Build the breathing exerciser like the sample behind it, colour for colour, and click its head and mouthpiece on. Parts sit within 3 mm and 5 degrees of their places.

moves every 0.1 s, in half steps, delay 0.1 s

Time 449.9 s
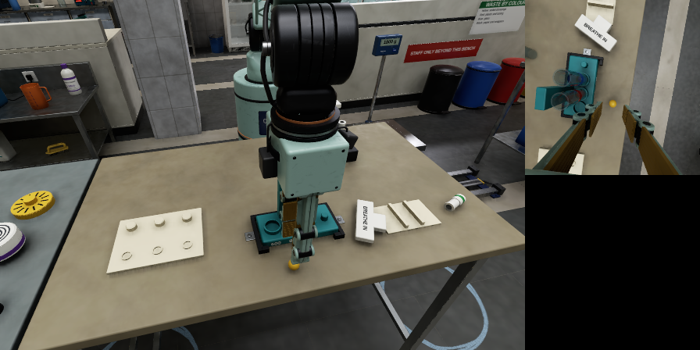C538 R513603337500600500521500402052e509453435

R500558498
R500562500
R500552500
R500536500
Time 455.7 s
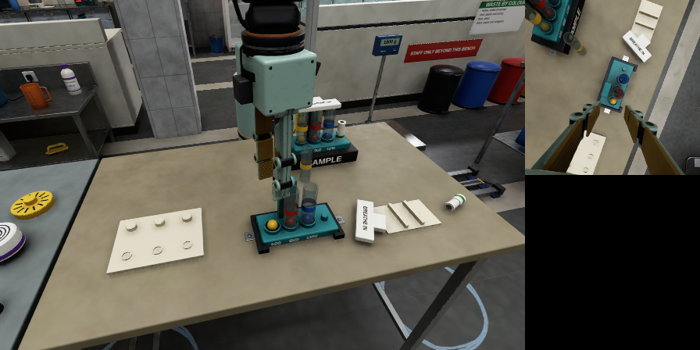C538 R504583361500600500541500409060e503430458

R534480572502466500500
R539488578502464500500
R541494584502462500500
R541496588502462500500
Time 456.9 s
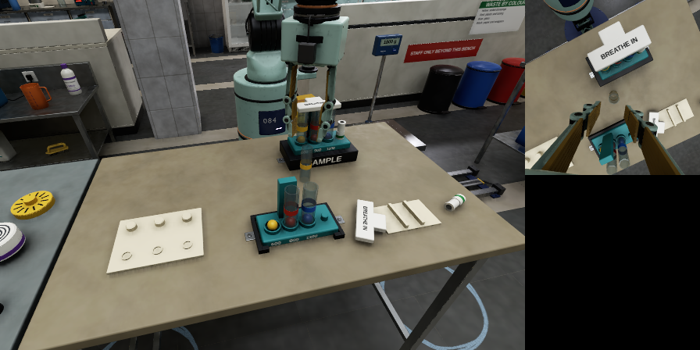C538 R526582408499600498593500464060e514411488

R502512508
hold
hold
hold
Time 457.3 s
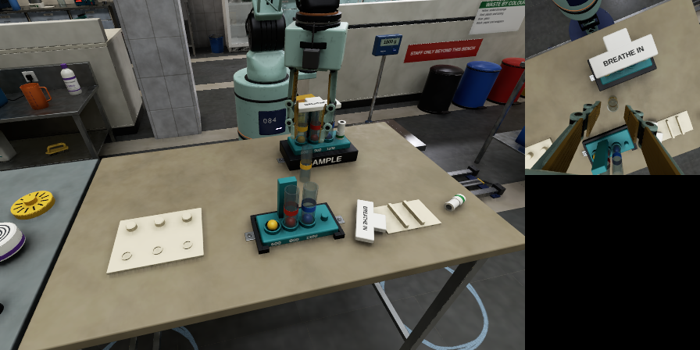C538 R528585411500600500595500470060e515411487

R502518498
R502538498
R502558498
R500564500
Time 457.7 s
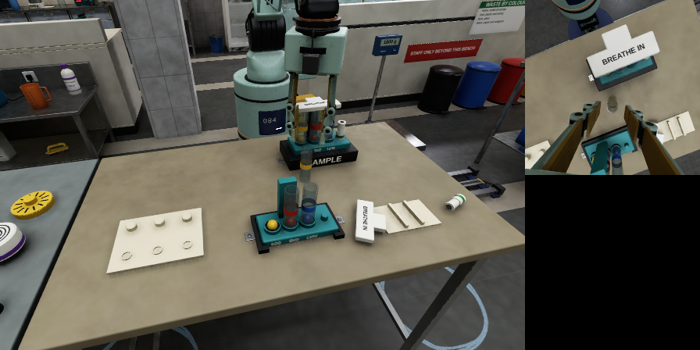C538 R528589410500600500595500469060e515413484

R500568498
R500566498
R500552502
R500536502
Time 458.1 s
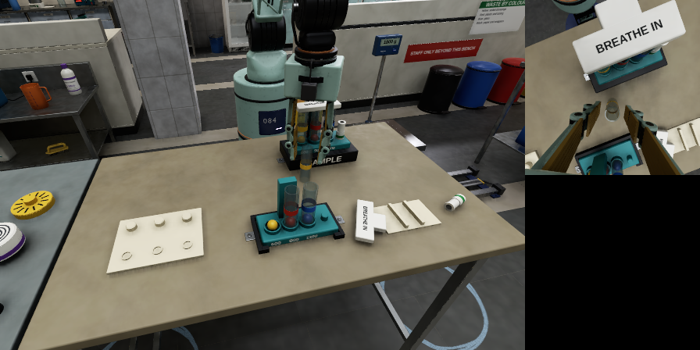C538 R528603410500600501595500469060e517420473

R500518500
hold
R500498500
R500498500500500500467
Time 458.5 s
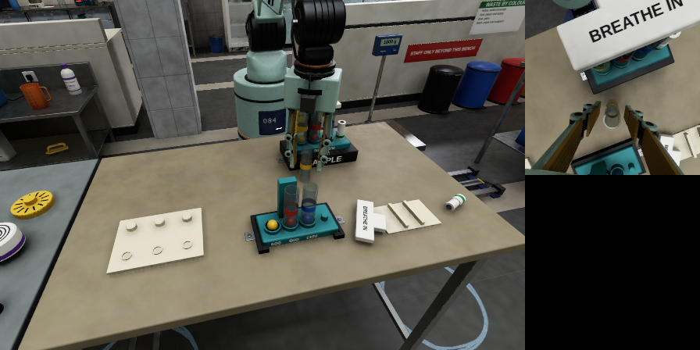C538 R528608410500600500595500469060e518422469

hold
hold
hold
hold
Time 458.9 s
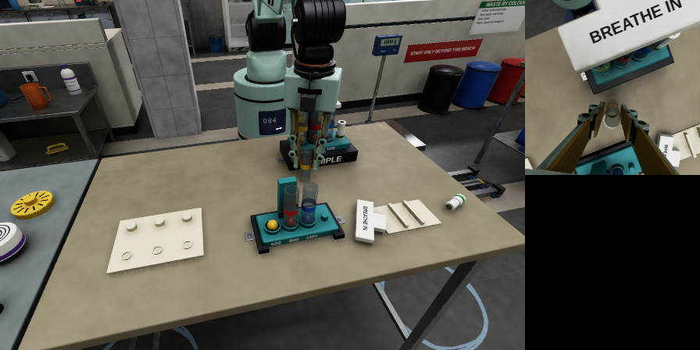C538 R528608410500600500595500469031e518422469

hold
R500500500498500500494
hold
hold
hold
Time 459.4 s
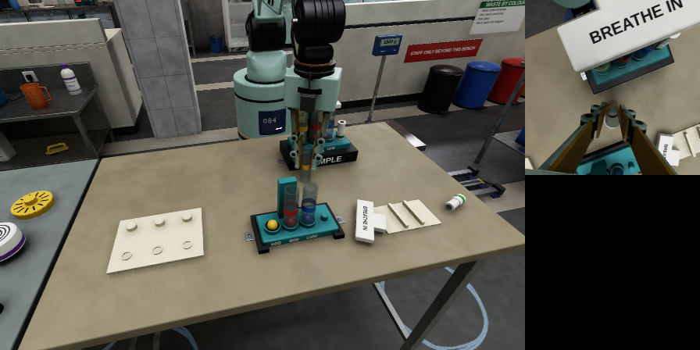C538 R528608410500600499595499469030e518422470

hold
hold
R500478500
R500454500
R498424498502502500500
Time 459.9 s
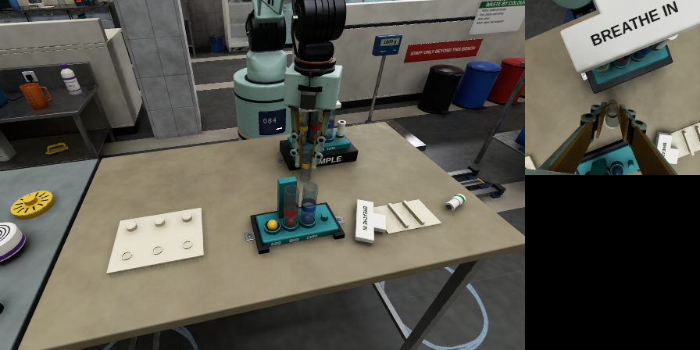C538 R528605410500600499595500469030e518421471

R495408490502506500500
R486398473502514500500
R477404453500522500500
R466420434502530500500
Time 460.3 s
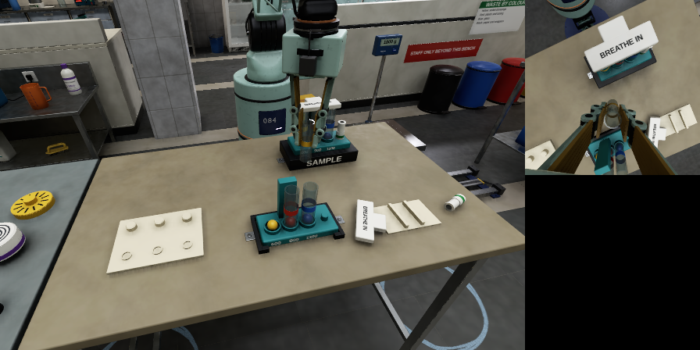C538 R526585406501600499593499463030e515413483

R459432420502536502500
R455448408500538502500
R452462405498538502500
R450476403498540502500
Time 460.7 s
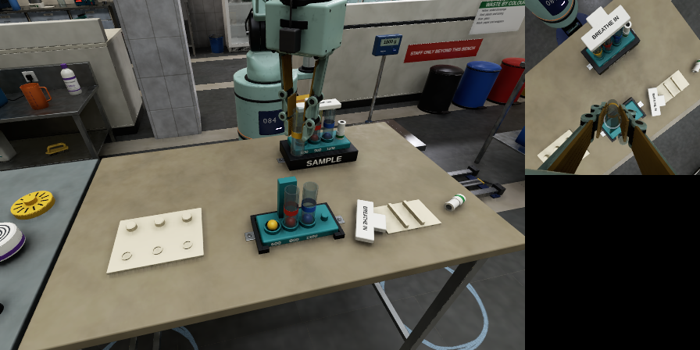C538 R518572389501600501580500440030e510414482

R452488403496540502500
R452502403496540502500
R455514410496538502500
R462530424496536502500
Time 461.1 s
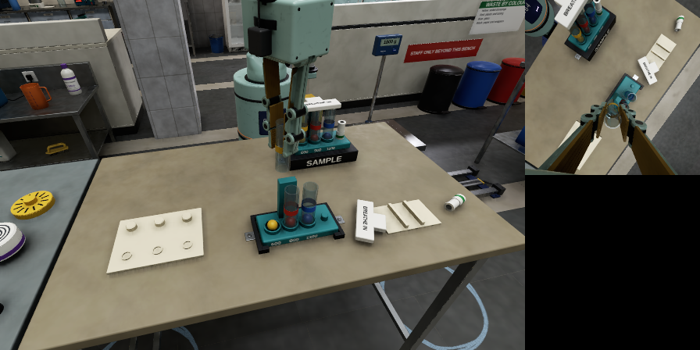C538 R508569369500600501559501419030e505421470

R473546445496530502500
R486566469494518502500
R495582488
R500594498
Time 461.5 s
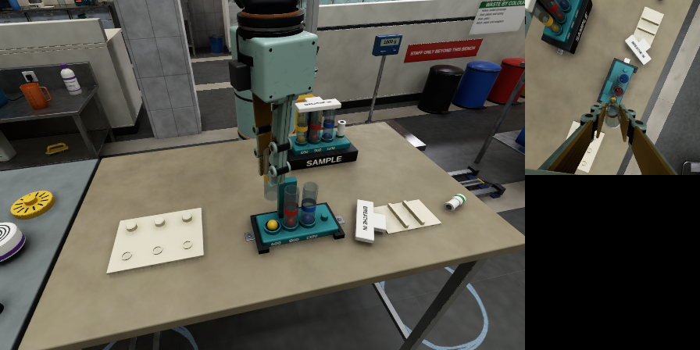C538 R503580359500600501544501410030e503430458

R500594500
R500574500
R500548500
R500522500
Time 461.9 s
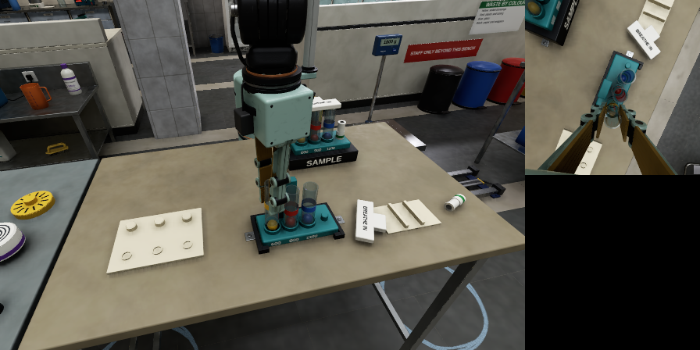C538 R503597359500600500544500410030e503436451

R500508500
hold
hold
hold
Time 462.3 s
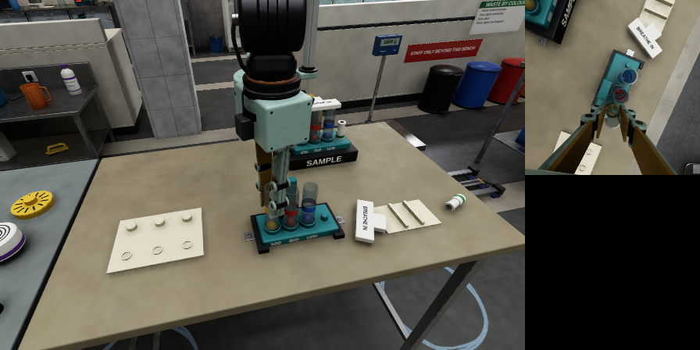C538 R503599359500600499544499410030e503437450

R500500500502500498500
R500502500
R500504500502500498500
R500506500
R500506498
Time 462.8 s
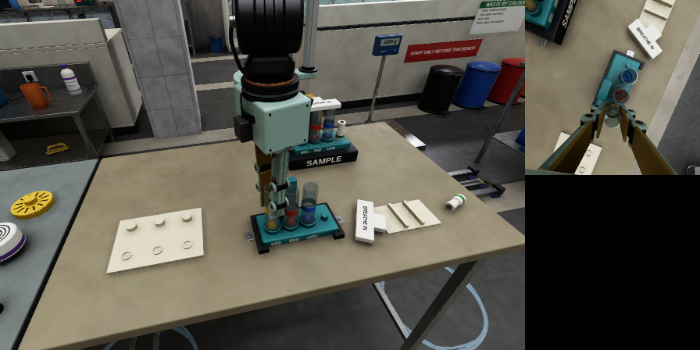C538 R503599359501600500544500410030e502438449

R500506498
R500502500
hold
hold
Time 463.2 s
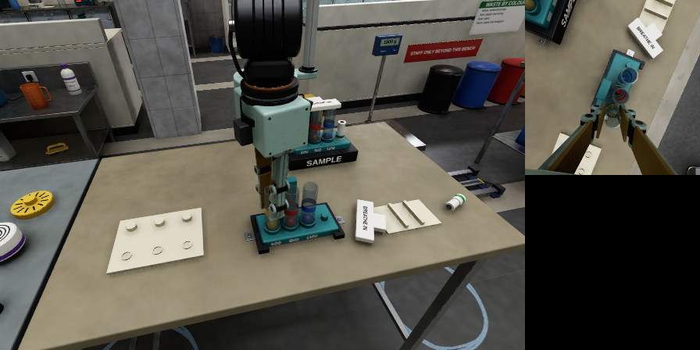C538 R503601359501600501544500410030e502439448

hold
R500506500
R500510500
R500510500
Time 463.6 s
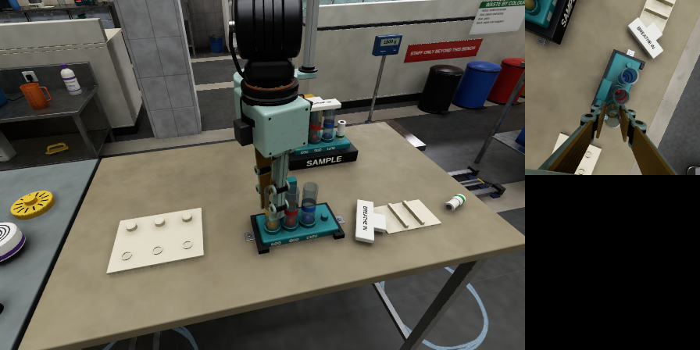C538 R503601359501600500544500410030e502439448

R500508500
hold
R500504500500500500511
hold
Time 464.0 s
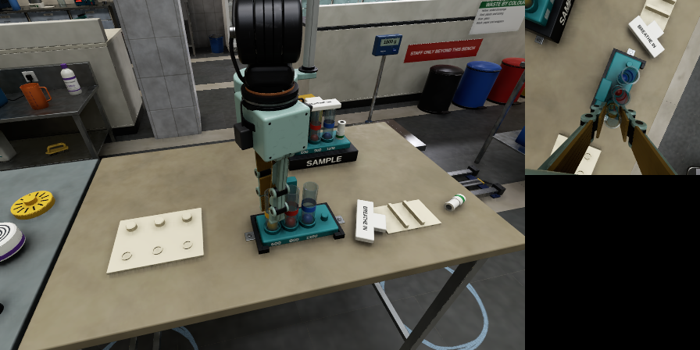C538 R503603359501600500544500410030e502439447

hold
hold
hold
hold
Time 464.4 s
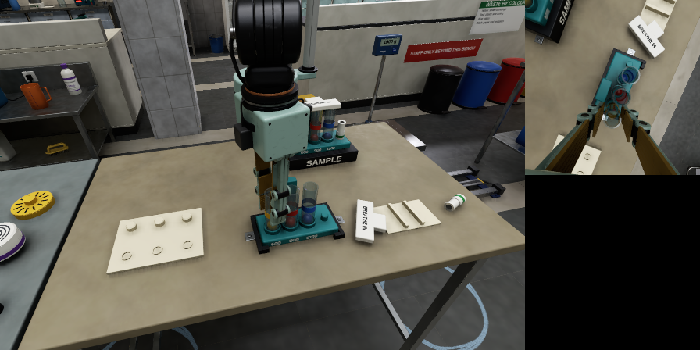C538 R503603359501600500544500410041e502440447

R500480500
R500456500
R500432500
R502424500500500500540
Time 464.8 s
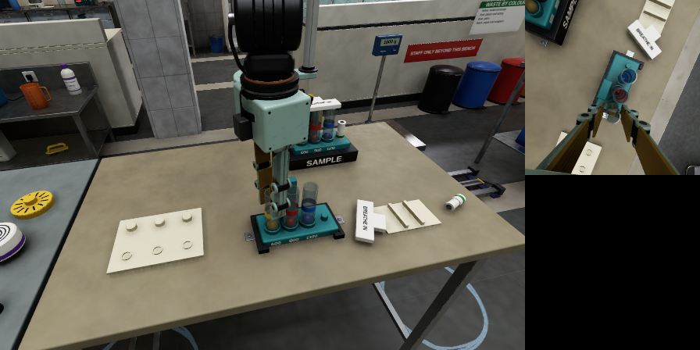C538 R503597359501600500544500410042e502438449

R504436502502504500540
R508456502502512500540
R514474499502522500540
R520480501500530500530
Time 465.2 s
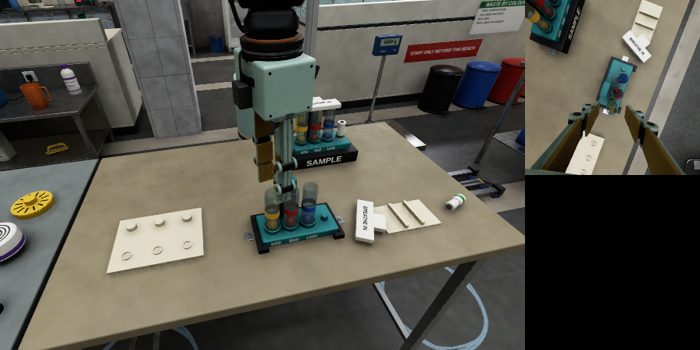C538 R504585360501600500539500408070e503432456

R526486502500536500500
R530490504500538500500
R532492504502536500500
R534492504502536500500
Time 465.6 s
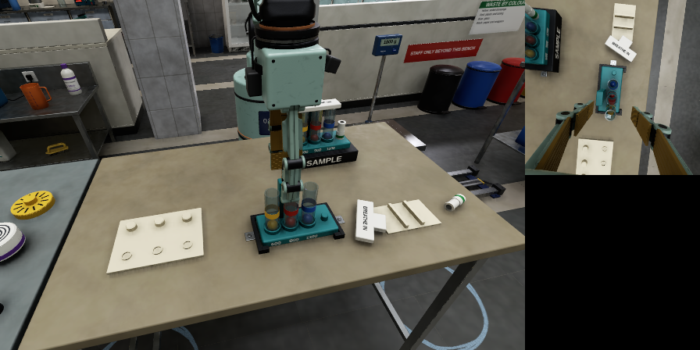C538 R510581360501600500513500401093e506430458

R534496502500538500500
R534496504500538500500
R536496506500536500500
R536498504500536500500
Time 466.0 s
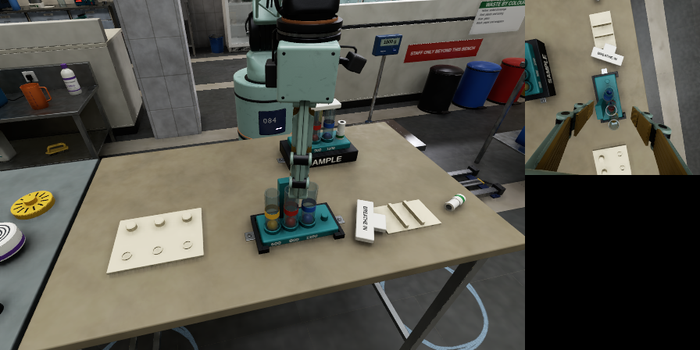C538 R517580361500600500485500401093e510430458

R536498504500538500500
R536500504500538498500
R536500504500536498500
R536500504500536500500
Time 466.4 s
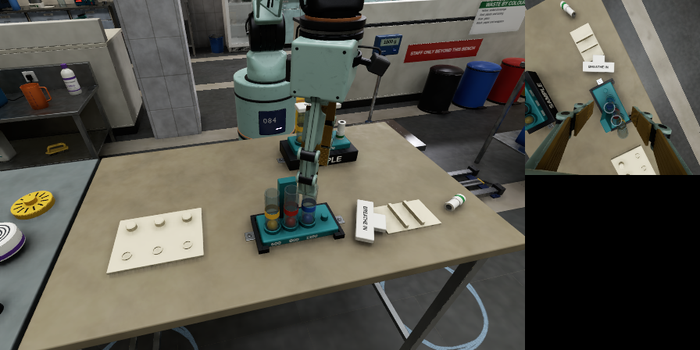C538 R525580362500600500458500409093e514429459

R538502504500536500500
R538504504500536500500
R536504504500538500500
R538504504500538498500
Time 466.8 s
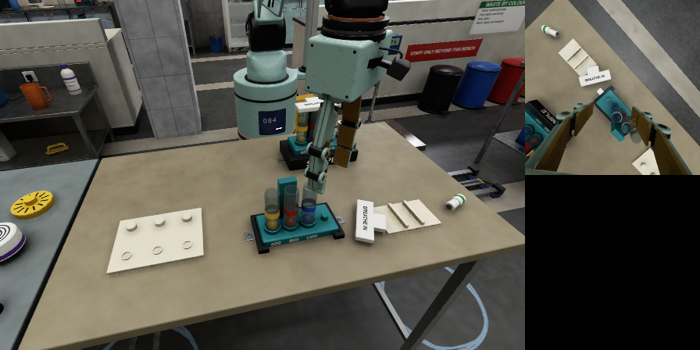C538 R533580363499600500435499424093e518430460

R536504504500536498500
R534504504500536500500
R536504504500536500500
R536506504500536500500
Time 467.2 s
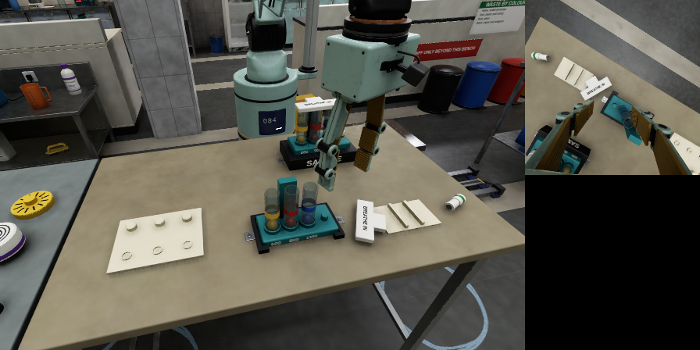C538 R541581363499600500416499446093e522430459

R536506504500538498500
R536508504500538498500
R534508504500536500500
R534510504500536500500
